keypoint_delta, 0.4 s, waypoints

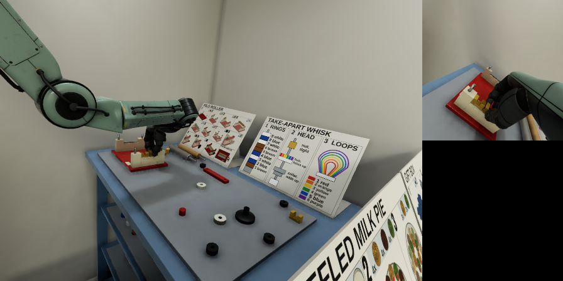R -205 284 824, -15 97 17, -67 -23 70, 9, tips 20 41 148, 30 70 150, 8 69 150, -13 52 67. Base. Camera 370, 3 25 97, 99 -13 0

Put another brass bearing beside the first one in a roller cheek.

R492498509511501488523510476t501518494i499492497m499491496r500499500 B500500500
